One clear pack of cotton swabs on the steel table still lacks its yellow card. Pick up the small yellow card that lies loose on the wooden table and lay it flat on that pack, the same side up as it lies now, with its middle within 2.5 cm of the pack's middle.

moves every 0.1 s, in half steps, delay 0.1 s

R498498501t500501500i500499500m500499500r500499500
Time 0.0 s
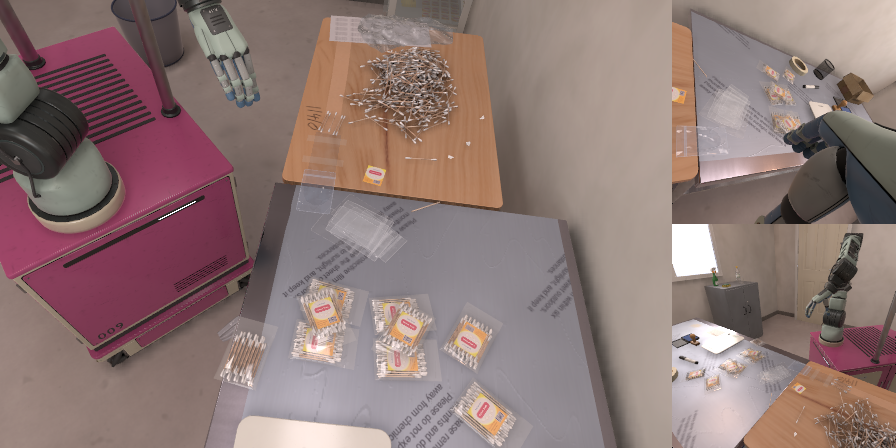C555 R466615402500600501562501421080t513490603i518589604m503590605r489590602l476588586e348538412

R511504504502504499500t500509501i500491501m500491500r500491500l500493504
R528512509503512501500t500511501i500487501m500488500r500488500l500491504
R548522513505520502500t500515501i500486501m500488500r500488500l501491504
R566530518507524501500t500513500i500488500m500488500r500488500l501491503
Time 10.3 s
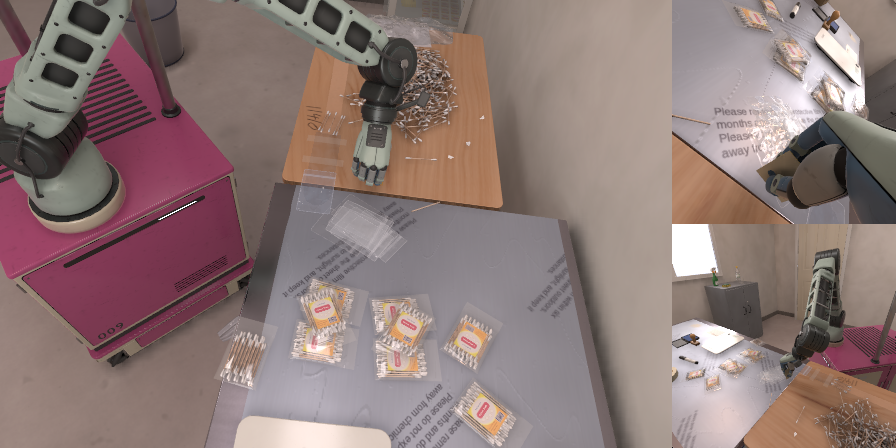C555 R527660393501600507487507401000t513536604i518545605m503543604r489540602l477542592e437559400

R455462442494502501500
R445464431494504501500
R441470426492504502500
R439476423490504502500
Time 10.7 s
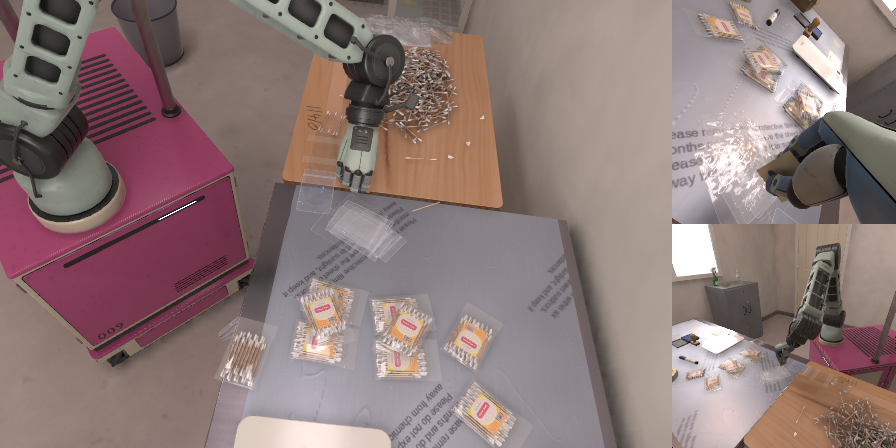C555 R517653379500600502485502401000t513536604i518545605m503543604r489540602l477542592e426552397

R440480420490504502500
R438484421490504502500
R438488421490504502500
R439494423490504502500
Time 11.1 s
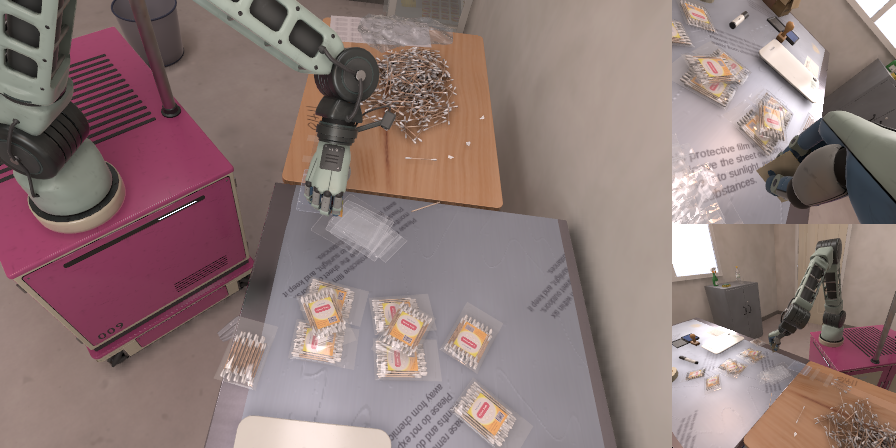C555 R505649361498600495482495402000t513536604i518545605m503543604r489540602l477542592e417548395

R438496421490504502500
R438498421490504502500
R437500419489504501500
R438506421491504500500t499510496m501499500
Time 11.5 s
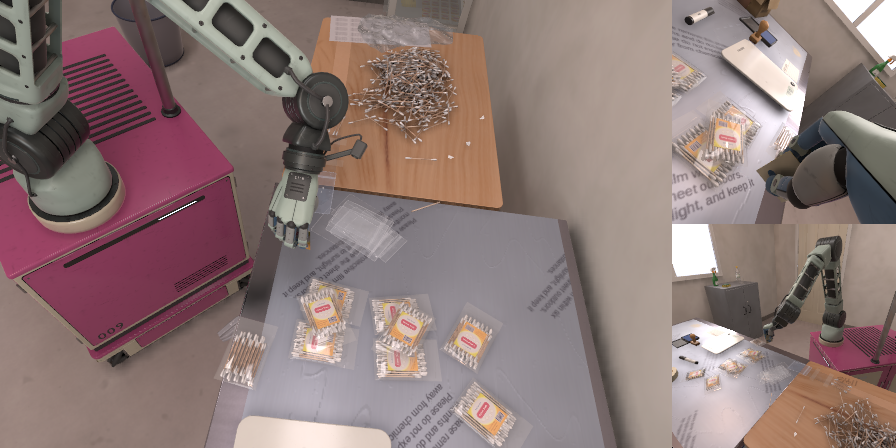C555 R492649343497599488479488403000t513536604i518545605m503543604r489540602l477542592e411545392

R439508423492504502500
R441512422492504502500
R444516429492502502500
R454516440494502501500
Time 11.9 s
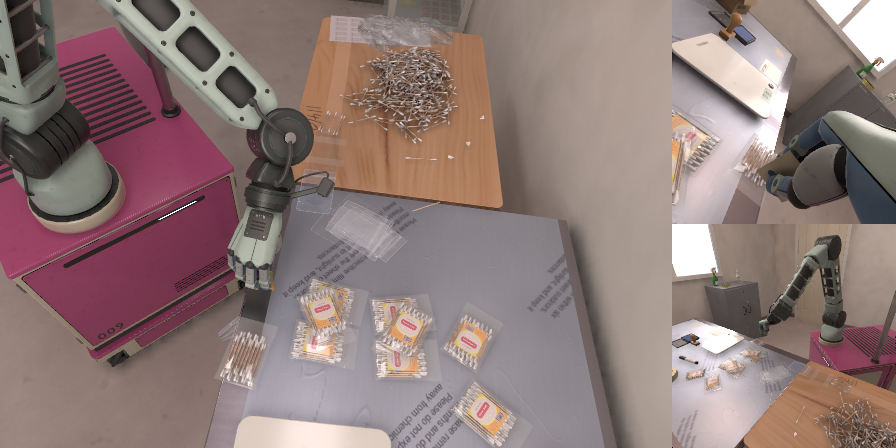C555 R479651326496598482477482404000t513536604i518545605m504544604r489540602l477542592e408544389

R465516454495502503500
R481508478
R493502494
R498498501499500498500
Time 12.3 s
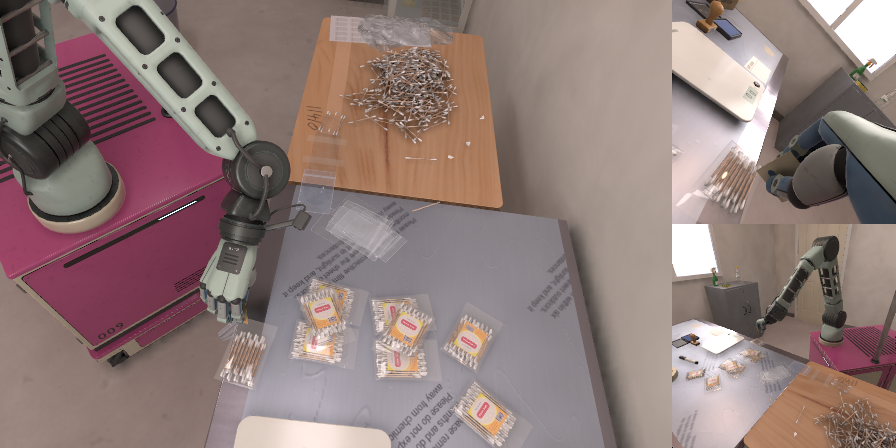C555 R473654318494598480476479405000t513536604i518545605m504544604r489540602l477542592e408545387

hold
hold
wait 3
R502498504
hold
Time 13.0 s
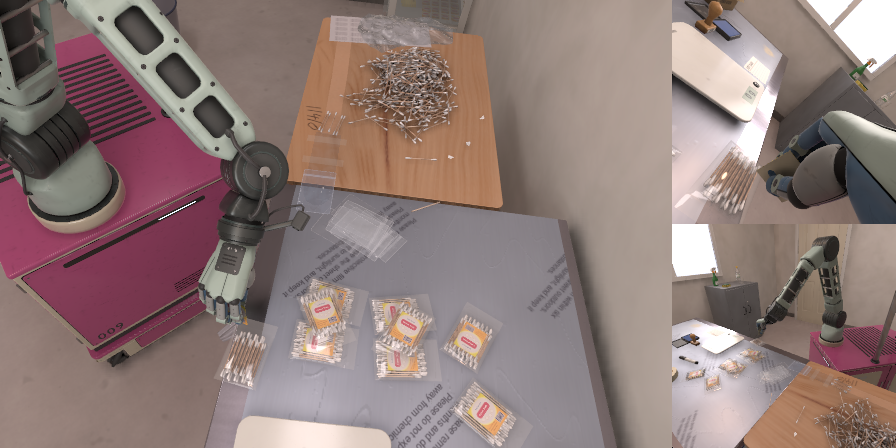C555 R473654318495598479476479405000t513536604i518545605m504544604r489540602l477542592e408545387

hold
hold
R501506488494500501500e510506489
R504516476488500503500
R504530467485500505500
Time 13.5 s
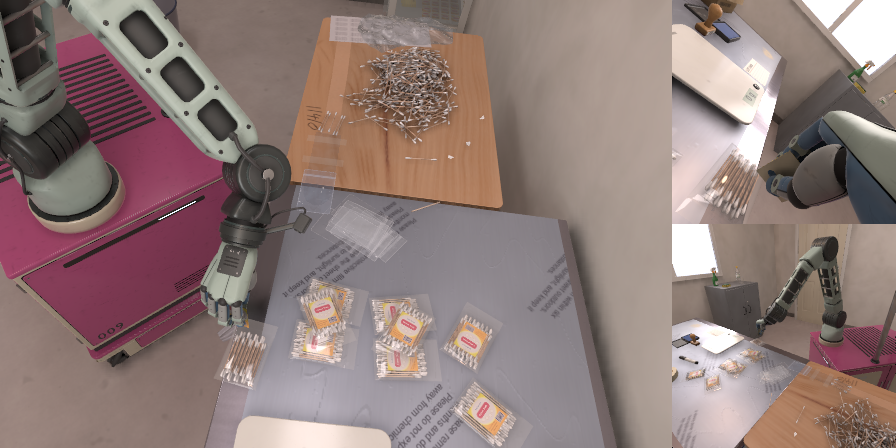C555 R474656315494597475476475406000t513536604i518545605m504544604r489540602l477542592e411546386

R506538462480500505500
R504540467480500505500
R504538480482500504500r501498499
R502530490486500502500
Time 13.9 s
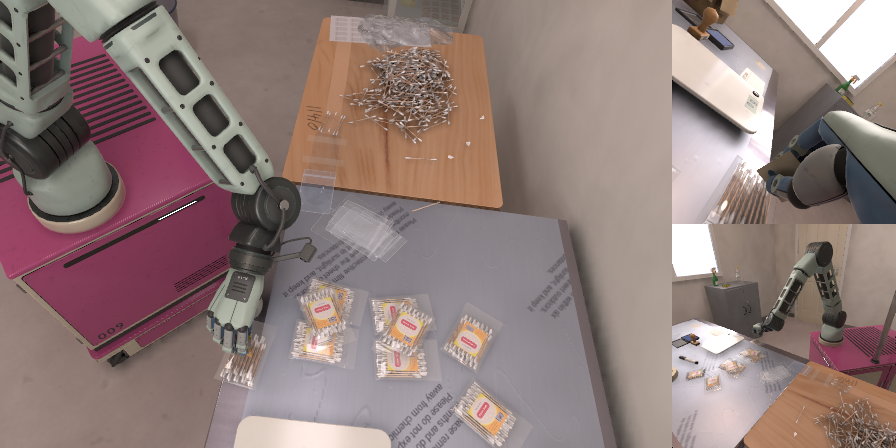C555 R475665308490592462478461411000t513536604i518545605m504544604r489540602l477542592e423552382

R500518496492500502500
R500508500t500509496
hold
hold
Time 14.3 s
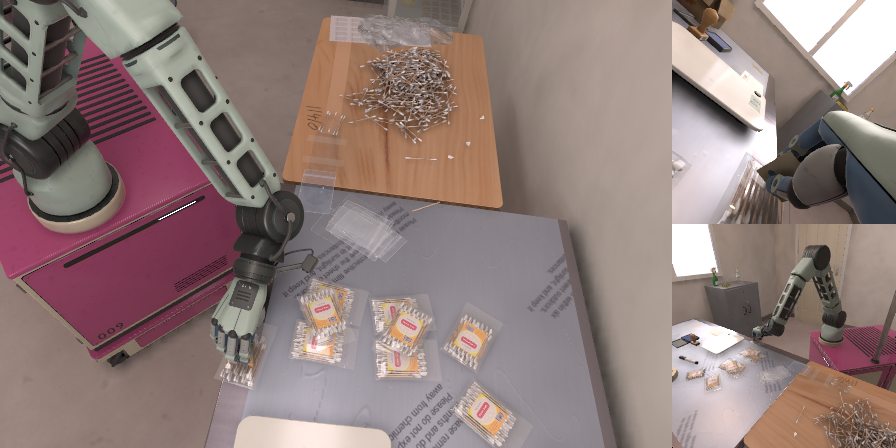C555 R475668307489591459478458412000t513536604i518545605m504544604r490540602l477542592e426554381

R498498501
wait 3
R498498501
hold
hold
R498496501515500495500t500505499i500496499r500499500
R499494503529500491500t500499500i500499500m500499500r500499500
R497494504527500492500t500499500i500502500m500502500r500502500l500502500
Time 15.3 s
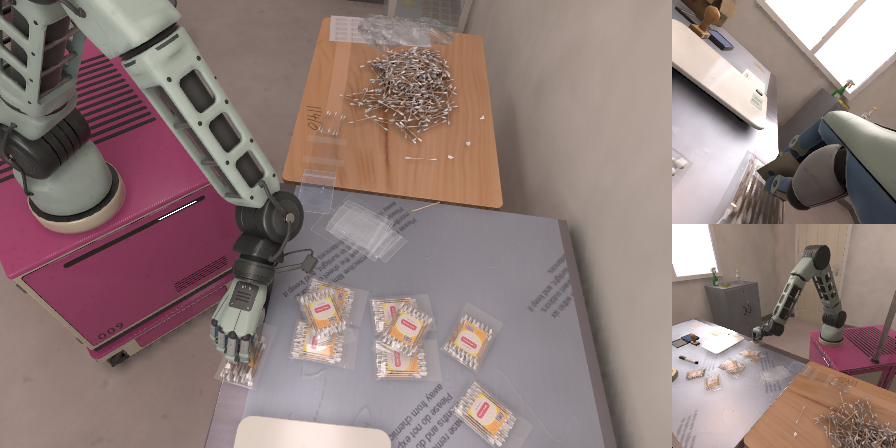C555 R475668307492594466477465409000t513535604i518545605m504544604r490540602l477542592e422553380

R498496505520500495500t500501500i500500499m500501500r500500499l500501500
R500496504516500497500t500500499i500501500m500502500r500502500l500502500
R500496504512500497500l500501500
R501498506512500497500t500490500i500510500m500510500r500513500l500511500
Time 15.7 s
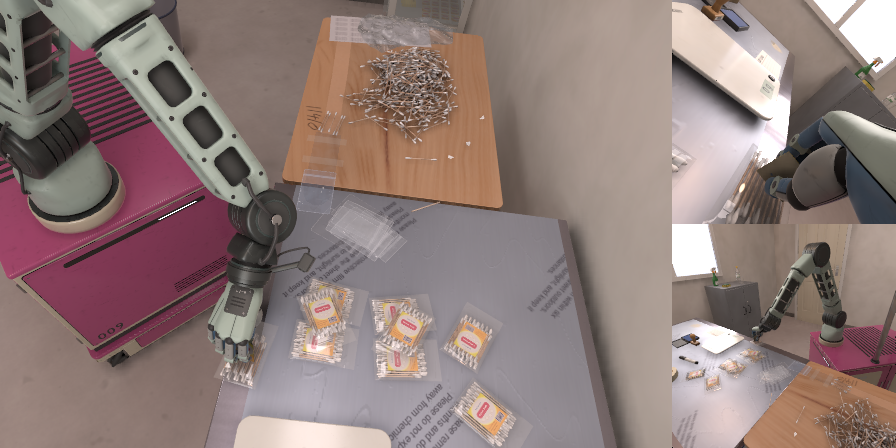C555 R475668309495598479476479405000t513534604i518547605m504545604r490541602l477543592e419551379

R501498506512500497500t500494501i500505500m500505501r500507500l500510500
R500498504510500498500t500487501i500511500m500512501r500514500l500516500
R499498507508500498500t500495501i500503500m500504501r500507500l500507500
R499498507505500497500t500490500i500508500m500510500r500511500l500510500
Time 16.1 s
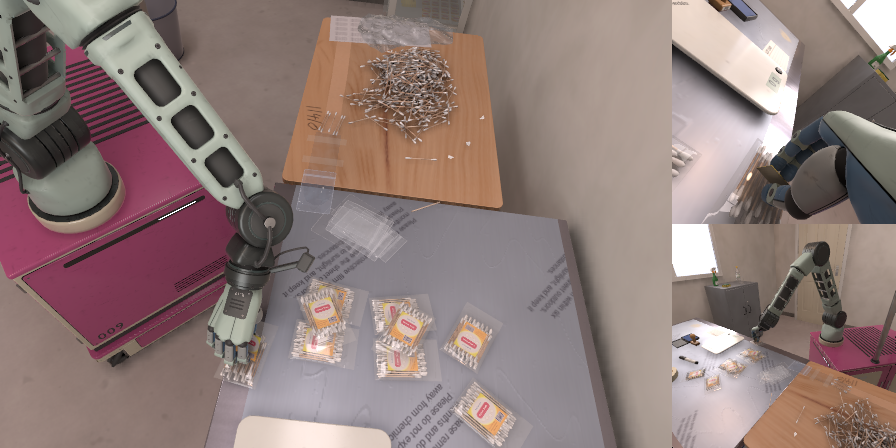C555 R476668310497599488476488404018t513524604i518556605m504554605r490553602l476556592e416550378

R501498506505500497500t500498500i500502500m500502500r500504500l500503500
R501498506506500499500t500492500i500508500m500508500r500509500l500508500
R500498504506500499500t500498500i500502500m500502500r500502500l501502500
R501496506504500498500t500492500i500508500m500508500r500508500l501508500
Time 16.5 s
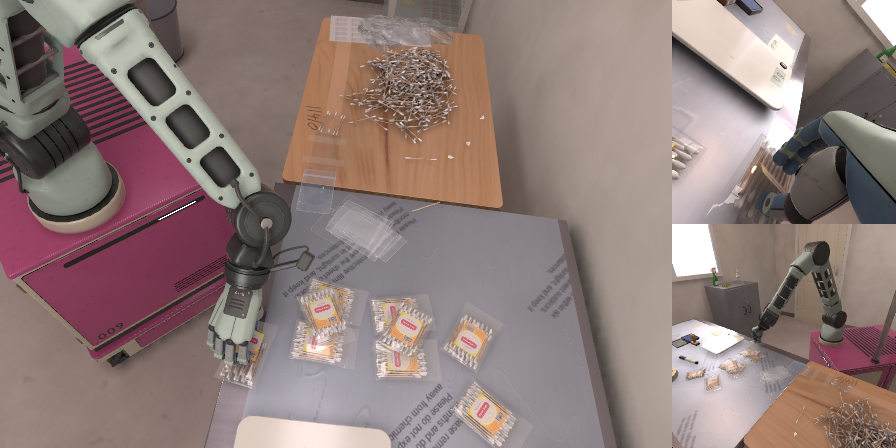C555 R476668311498600493475492403031t513518605i518562606m504561606r490562602l476564592e415550377

R500496509504500498500t500497500i500502500m500502500r500502500l500502500
R500498509t500492500i500507500m500508500r500507500l500505500
R501496506t500497500i500502500m500502500r500502500l500502500
R502480508t500492500i500507500m500508500r500507500l500508499
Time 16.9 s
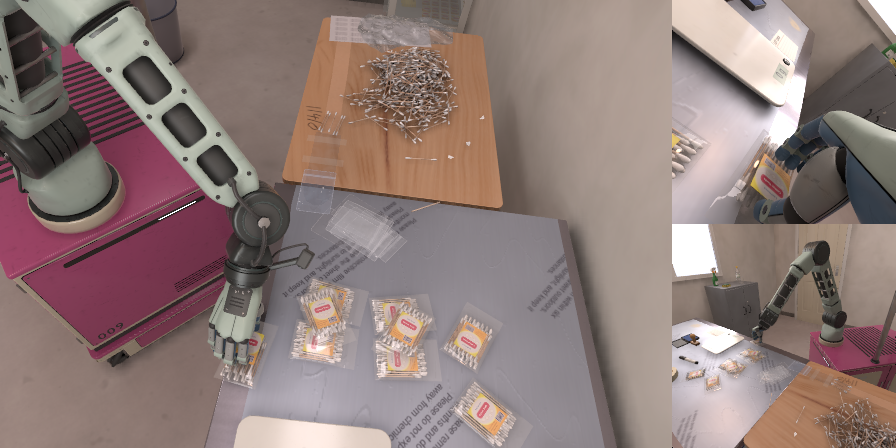C555 R476668313499600495475495403043t513511605i518567606m504567606r490568602l477569592e415550378

R502460513
R502436513
R501418511
R499420507i500501500
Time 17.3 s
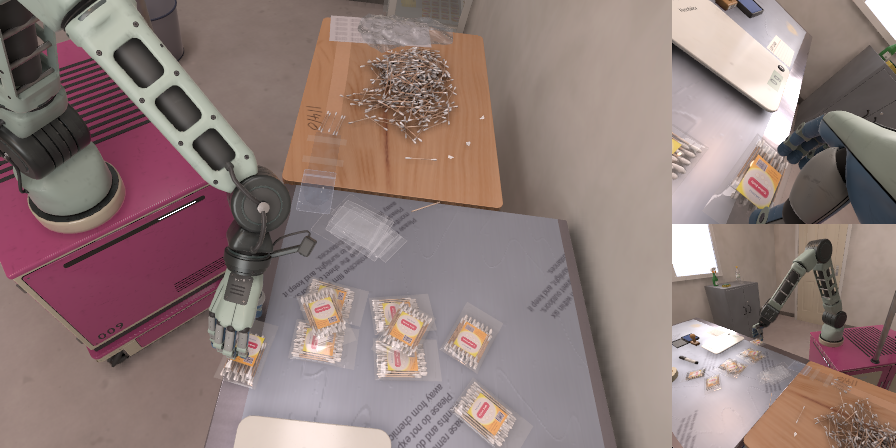C555 R477660314499600495475495403054t513506605i518573606m504573606r490573602l477575591e410547380

R498432505
R499460503
hold
hold
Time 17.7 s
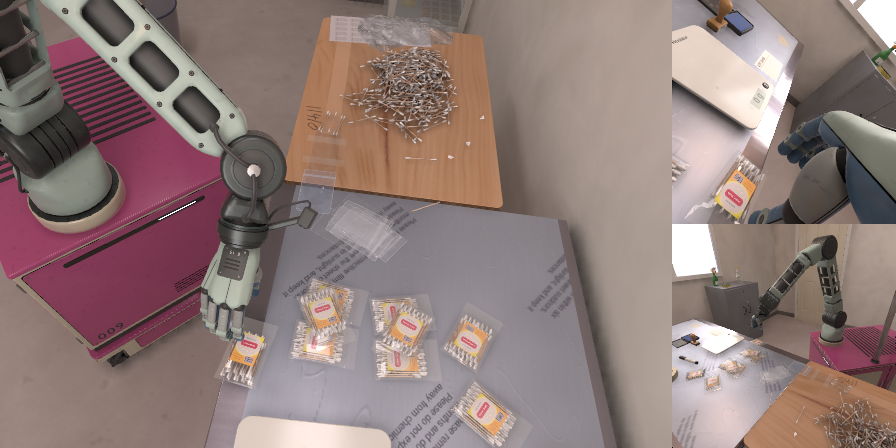C555 R477647315499600495475495403056t513505605i518573606m504574606r490573602l477576591e404544384

hold
hold
hold
hold
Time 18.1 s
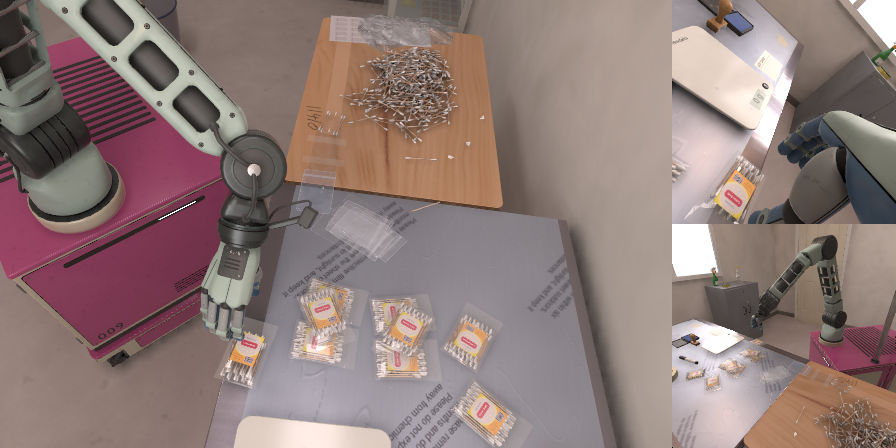C555 R477647315499600495475495403056t513505605i518573606m504574606r490573602l477576591e404544384

hold
hold
hold
hold
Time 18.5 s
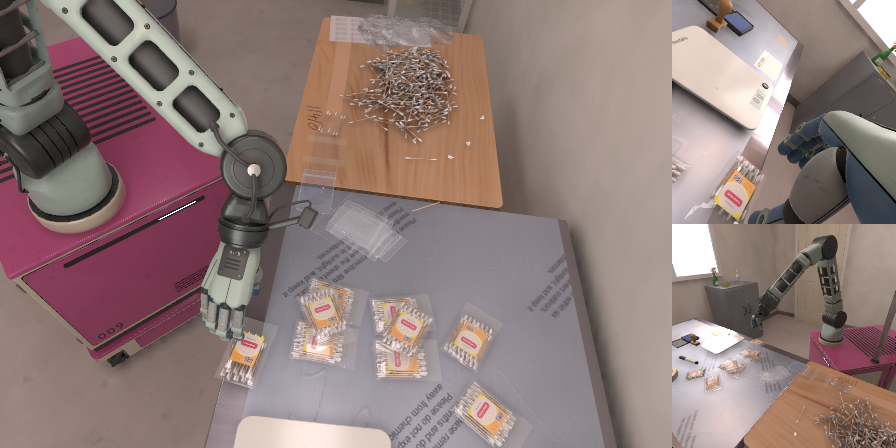C555 R477647315499600495475495403056t513505605i518573606m504574606r490573602l477576591e404544384

done
